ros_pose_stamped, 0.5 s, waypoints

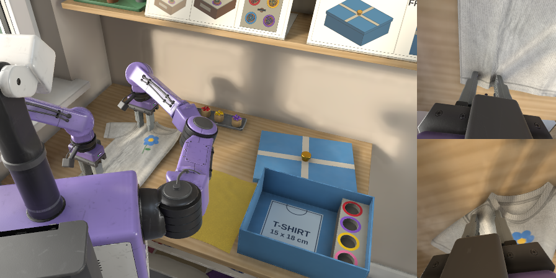R 645 -185 15, 0 0 -100, -60 -80 0, 33. L 415 -14 15, 0 0 -100, -60 -80 0, 35. Base. Camera -447 -211 841, 76 -14 -64, -18 -98 1
right_pose: {position: {x: 0.6448, y: -0.1854, z: 0.0146}, orientation: {x: -0.950, y: 0.313, z: 0.000, w: 0.001}}
right_gripper: {position: 0.0332}
left_pose: {position: {x: 0.4149, y: -0.0137, z: 0.0146}, orientation: {x: 0.949, y: -0.315, z: 0.001, w: 0.001}}
left_gripper: {position: 0.0346}
base: {forward: 0.0000, left: 0.0000, turn_left: 0.000}

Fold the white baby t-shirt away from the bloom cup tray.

right_pose: {position: {x: 0.6402, y: -0.1917, z: 0.0125}, orientation: {x: -0.950, y: 0.314, z: 0.000, w: 0.001}}
right_gripper: {position: 0.0213}
left_pose: {position: {x: 0.4105, y: -0.0204, z: 0.0125}, orientation: {x: 0.949, y: -0.315, z: 0.001, w: 0.001}}
left_gripper: {position: 0.0207}
